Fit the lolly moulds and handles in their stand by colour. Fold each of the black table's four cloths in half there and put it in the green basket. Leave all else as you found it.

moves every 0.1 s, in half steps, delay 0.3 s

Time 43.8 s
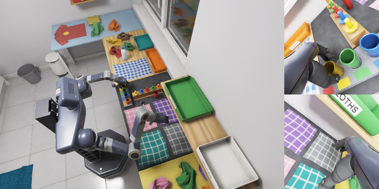C555 R507766372500600500596500529096t515488623i521606624m504606625r487607622l472604602e465779324 L431815489499600503404500471031t515479624i523435626m506431625r490457556l478458551e333789493

Lt500502500i500498500m500498500
Lt500503500i500496500m500496500
Lt500504500i500496500m500495500
Lt500511500i500484500m500488500r500502504l501502502
Lt500512500i500483500m500487500l501502505
Lt500508500i500486500r500502507l500501504
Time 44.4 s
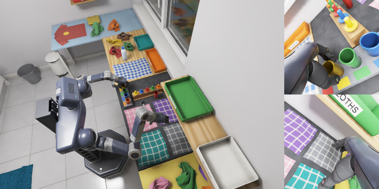C555 R507767372500600500596501529096t515488623i521606624m504606625r487607622l472604602e465779324 L430816489498600503404499471037t515482624i524432625m506428625r490457556l478458551e333790493

Lm500495500l500501503
Lr500500502l500500502
Lr500500502
Lr500500502l500500502
hold
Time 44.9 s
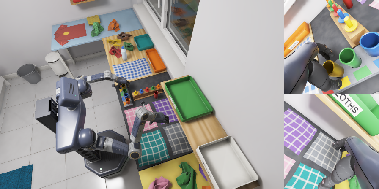C555 R507766372500600500596500529096t515488623i521606624m504606625r487607622l472604602e465779324 L430815489498600503404499471064t515493624i524414626m506414625r490459563l478461556e333790493

Lr500500502l500500502
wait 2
L498478498l501500501e507484512
L498456498e511470521
L502438496e519462529
L508430496e532454534
L539448488
L573472478
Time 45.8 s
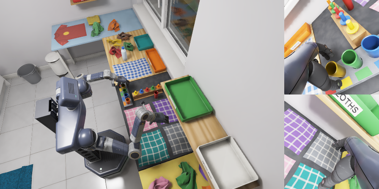C555 R507766372500600500596500529096t515488623i521606624m504606625r487607622l472604602e465779324 L430811489499600503404500471064t515493624i524414626m506414625r490459566l479461559e334786495

L591488473
L595496471e605478523
L595500469498500498500e601478513
L595500469
L595498471
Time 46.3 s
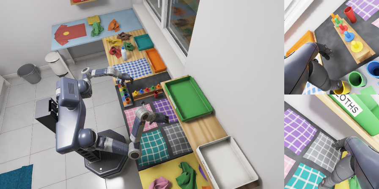C555 R507766372500600500596500529096t515488623i521606624m504606625r487607622l472604602e465779324 L444800485498600503404499471064t515493624i524414626m506414625r490459566l479461560e352777505

L595498471
L595498471e593486481
L595498471500500496500e589482476
L595498471e585486470
L595498471e582488464
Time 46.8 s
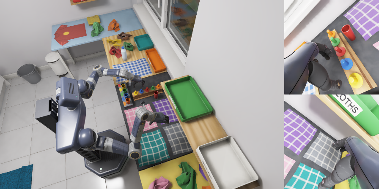C555 R507766372500600500596500529096t515488623i521606624m504606625r487607622l472604602e465779324 L471800478498600501404499471064t515493624i524414626m506414625r490459566l479461560e380772505

L595498473498500498500e582482458
L591502473
L571520480
L547538488
L522552495
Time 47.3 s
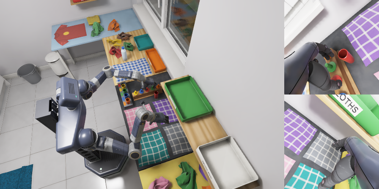C555 R507767372500600500596500529096t515488623i521606624m504606625r487607622l472604602e465779324 L498800470499600500404499471064t515493624i524414626m506414625r490459566l479461560e404767496

L504558500
L496552502e494524498
L496540502
L498522500
L498506500
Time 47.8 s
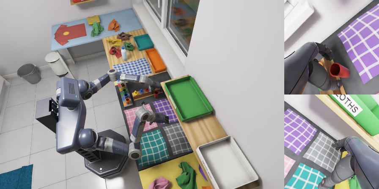C555 R507766372500600500596500529096t515488623i521606624m504606625r487607622l472604602e465779324 L509810466499600500404499471064t515493624i524414626m506414625r490459566l479461560e412771489

hold
hold
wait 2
L498498500
hold
hold
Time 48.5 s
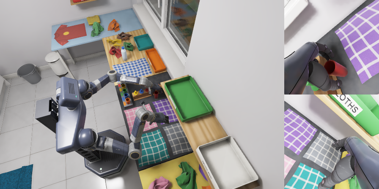C555 R507767372500600500596500529096t515488623i521606624m504606625r487607622l472604602e465779324 L509816467500600500404500471064t515493624i524414626m506414625r490459566l479461560e411773489

Lt500494500i500504499m500505500
hold
Lt500494500i500505500m500505500
Lt500495500i500506500m500505500
L498498500t500496500m500505500
Lt500496500i500505500m500505500
Lt500496500i500505500m500505500
Lt500496500m500504500
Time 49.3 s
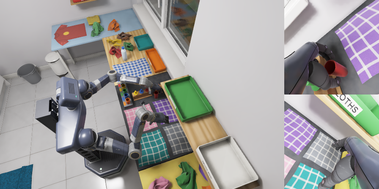C555 R507766372500600500596500529096t515488623i521606624m504606625r487607622l472604602e465779324 L509816467500600500404500471048t515485624i524422625m506422625r490459566l479461560e411773489

Lt500496500i500504500m500504500
Lt500496500i500504500m500504500
Lt500496500i500504500m500504500
Lt500496500i500504500m500505500
Lt500501500i500504500m500499500
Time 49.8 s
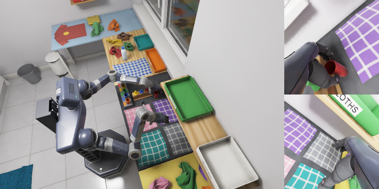C555 R507766372500600500596500529096t515488623i521606624m504606625r487607622l472604602e465779324 L509816467500600500404500471037t515480624i524427625m506428625r490459566l479461560e411773489

Li500501500
Lt500493499i500501500m500503499l500500499
Lt501485497i499503499m500507498r500500497l500500497
Lt501489498m500506499
L498488500t501489498i499506499m500507499
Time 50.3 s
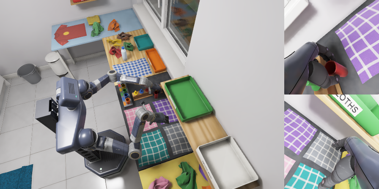C555 R507766372500600500596500529096t515488623i521606624m504606625r487607622l472604602e465779324 L509816467500600500404500471035t515480624i524431625m506428625r490459566l479461560e411773489

L498466500m500507498r499500497l501500498
L498438498l501499498
L498414498t500489498r500500497l501499498e510458502
L492400500r500500497l500500498e508450504
L484398505e502450506
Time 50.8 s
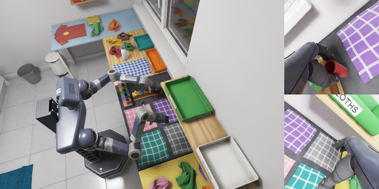C555 R507767372500600500596500529096t515488623i521606624m504606625r487607622l472604602e465779324 L509811467500600500404500471032t515478624i523431625m506430625r490459562l479460556e411772489

L463418516r500499497l500500498e483464519
L431448527e452486538
L410476538t500488497r500499498l500499498e432502547
L404490543t500486497i500506498m499507498r500499498e422514546
L402498541t501484496i499507498m499508497l500499499e420518540
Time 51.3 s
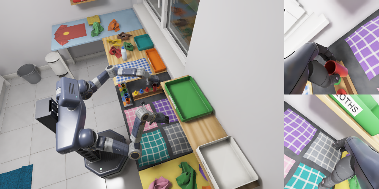C555 R507767371500600500596500529096t515488623i521606624m504606625r487607622l472604602e465779324 L504788469500600500404500471032t515478624i523432625m506430625r490459558l479460553e411760492

L402500541r499499499l500499499e416522534
L402500541t501484496r499499500e411522528
L402500541e407522523
L402500541e409524515
L404500541e404524509
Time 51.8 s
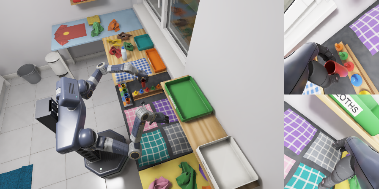C555 R507766372500600500596501529096t515488623i521606624m504606625r487607622l472604602e465779324 L478785481500600500404500471031t515477624i523432625m506430625r490458556l478458551e389764504

L404500541e406522501
L402500541e408524493
L402500541e407524487
L404500541e409526478
L412510536e419530472
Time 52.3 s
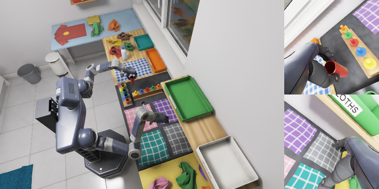C555 R507766372500600500596501529096t515488623i521606624m504606625r487607622l472604602e465779324 L451786492500600500404500471031t515477624i523432625m506430625r490457556l478458551e362770507

L421528532
L443548523
L471562511
L490564502
L498554498e489532477
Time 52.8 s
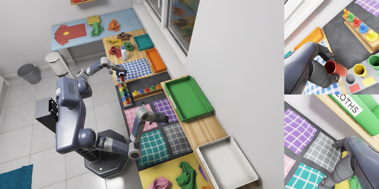C555 R507766372500600500596500529096t515488623i521606624m504606625r487607622l472604602e465779324 L428790503500600500404500471031t515477624i523432625m506430625r490457556l478458551e338779500

L500534498e491518486
L498514498
hold
hold
hold
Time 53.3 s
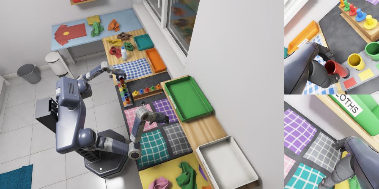C555 R507767372500600500596500529096t515488623i521606624m504606625r487607622l472604602e465779324 L426804504500600500404500471031t515477624i523432625m506430625r490457556l478458551e332790492

hold
hold
L500498496
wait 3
L498512498
L498524498
L500530498
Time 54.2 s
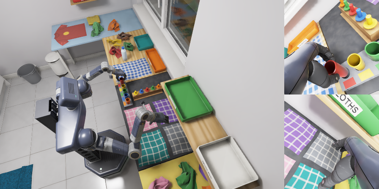C555 R507766372500600500596500529096t515488623i521606624m504606625r487607622l472604602e465779324 L426804503500600500404500471031t515477624i523432625m506430625r490457556l478458551e332790492

L500530498502500500500
L498528498t500484496
L498524498
L500520498
L500514498
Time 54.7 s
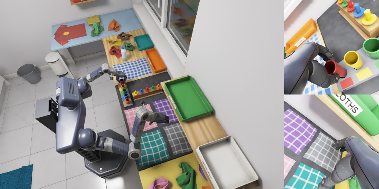C555 R507766372500600500596500529096t515488623i521606624m504606625r487607622l472604602e465779324 L426810503500600500404500471031t515477624i523432625m506430625r490457556l478458551e332794489

L498508498
hold
hold
Lt500492499i500503499m500504499
Lt500499500i500499500m500500501
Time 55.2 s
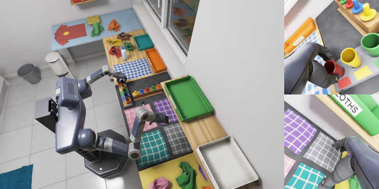C555 R507766372500600500596500529096t515488623i521606624m504606625r487607622l472604602e465779324 L426814503500600501404500471031t514477624i523432625m506430625r490457556l478458551e331797487

Lt500501500i500498500m500498500
Lt500502500i500497500m500497500
Lt500504500i500496500m500496499
Lt500508500i500491500m500492500r500501502l500501501
L498498498t501513500i500485500m500487500r500501504l501503503
Li500487501l500501504
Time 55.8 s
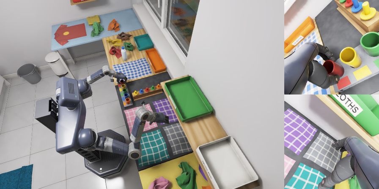C555 R507767372500600500596501529096t515488623i521606624m504606625r487607622l472604602e465779324 L426815503500600501404500471037t514480624i523429625m506427625r490457556l478458551e331797486

Lr500501507l500501503
Lm501497500r500501505l501500505
Lm501499501r500501505
Ll501500504
hold
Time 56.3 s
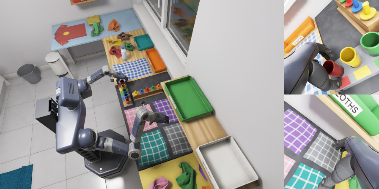C555 R507766372500600500596500529096t515488623i521606624m504606625r487607622l472604602e465779324 L426815503500600501404500471063t514493624i523414626m506415625r490459562l478460555e331797486

hold
L500480498e501484514
L500460498
L498442498
L502434494t501497501i500502500m500502500
L521442477t501494501i500501500
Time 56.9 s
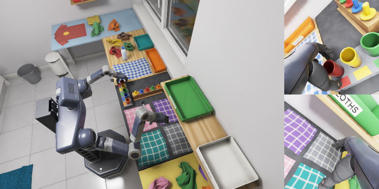C555 R507766372500600500596500529096t515488623i521606624m504606625r487607622l472604602e465779324 L426814503500600501404500471064t514493624i523414626m507414626r490460566l479460559e331796487

L542460458t500496501i500502500m500503500e546466540
L555478443t500500499i500499500m500501500e558468539
L563492437t500496499i500502499m500503499r500500499l500500499
L565498435t500499500i500502500m500504500r501500500l500501500
L567500433t500495500i500504500m500505500
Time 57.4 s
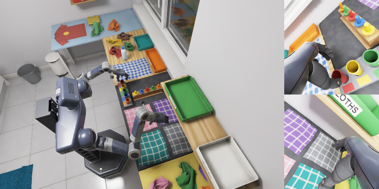C555 R507766372500600500596500529096t515488623i521606624m504606625r487607622l472604602e465779324 L431800499500600501404500471059t515489625i523415626m506416626r490460566l479460559e338787497

L565500433t500496500i500505500m500505500r500500501l500500501
L565500435500500498500m500505500e587480512
L561502439t500496500i500505500m500505500
L555508445t500496500i500505500m500504500
L534520464i500505500
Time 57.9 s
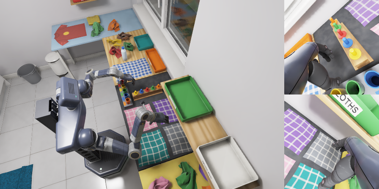C555 R507766372500600500596500529096t515488623i521606624m504606625r487607622l472604602e465779324 L449799481499600501404499471050t515485624i523419625m506421625r491460566l479461559e360782504

L511528485i500501500m500502500r500500499
L500520496t500492499i500503500m500505499r500500498l501500498
Lt500498500i500501500m500501500r500500499l501500500
Lt500501500m500499500r500500501
Lr500500501l500500501
